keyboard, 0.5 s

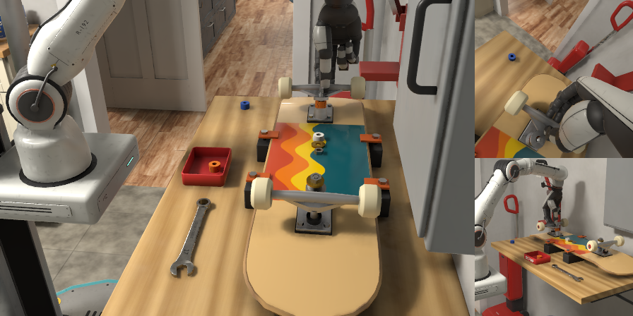R 188 451 1118, -6 91 -40, 15 41 90, 13, tips 22 49 175, 33 83 176, 9 84 176, -14 57 88, -30 57 79. Base. Camera 573, -2 50 87, 100 4 0

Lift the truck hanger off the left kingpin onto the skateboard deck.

> d1 r28 w5 i5 l1 x13 thumb 0 2 -1 index 1 -1 1 middle 1 -2 -1 ring 0 1 -5 little -1 2 -4
